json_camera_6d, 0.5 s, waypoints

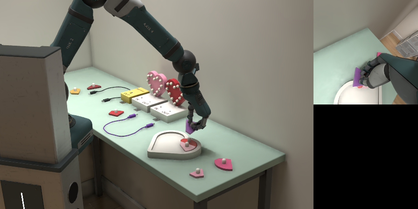R 125 61 1644, -26 64 73, 71 63 -31, 7, tips 15 36 125, 24 57 126, 6 58 126. Base. Camera 775, -3 -93 -38
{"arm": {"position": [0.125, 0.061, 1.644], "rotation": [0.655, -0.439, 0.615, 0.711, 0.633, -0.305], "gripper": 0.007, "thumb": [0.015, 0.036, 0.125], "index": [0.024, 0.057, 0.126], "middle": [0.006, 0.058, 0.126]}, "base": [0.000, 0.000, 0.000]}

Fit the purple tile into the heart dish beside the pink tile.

{"arm": {"position": [0.087, 0.078, 1.606], "rotation": [0.971, -0.129, 0.201, 0.215, 0.841, -0.496], "gripper": 0.000, "thumb": [0.015, 0.042, 0.123], "index": [0.024, 0.056, 0.125], "middle": [0.006, 0.055, 0.124]}, "base": [0.000, 0.000, 0.000]}
